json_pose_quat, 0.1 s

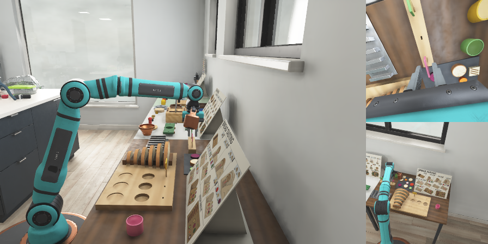R 806 -55 100, 0 0 -100, 93 -37 0, 26. Base. Camera 318 -1196 520, 34 90 -27, 94 -35 1
{"arm": {"position": [0.806, -0.055, 0.100], "rotation": [0.002, -0.828, -0.561, 0.000], "gripper": 0.026}, "base": [0.000, 0.000, 0.000]}

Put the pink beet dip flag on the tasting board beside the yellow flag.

{"arm": {"position": [0.806, -0.055, 0.084], "rotation": [0.001, -0.828, -0.561, 0.000]}}
